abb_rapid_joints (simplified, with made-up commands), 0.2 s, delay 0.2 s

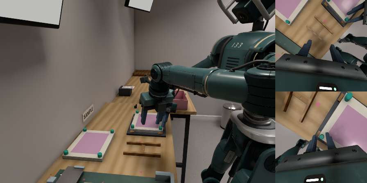R joints 52 25 -76 110 -133 83 33, 406 -12 66, 22 21 -95, 71 -71 0, 30. L joints 84 61 -89 115 -91 68 -8, 442 195 182, 16 -31 -94, -88 -48 1, 62. Torso joints 483. Base. Camera 417 831 482, 12 -95 -28, -99 -12 0
T_ROB_R: MoveAbsJ [52.4,25.5,-75.9,109.8,-132.7,82.5,32.8], v10, fine, tool0;
T_ROB_R: g_MoveTo 30.0;
T_ROB_L: MoveAbsJ [84.0,60.8,-88.5,115.0,-91.2,67.9,-7.8], v10, fine, tool0;
T_ROB_L: g_MoveTo 62.1;
Set_torso [482.5];
Set_base [0.0,0.0,0.0];

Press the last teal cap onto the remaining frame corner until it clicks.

T_ROB_R: MoveAbsJ [50.9,26.0,-76.9,109.0,-134.4,80.6,32.5], v50, fine, tool0;
Set_base [0.1,0.0,0.0];
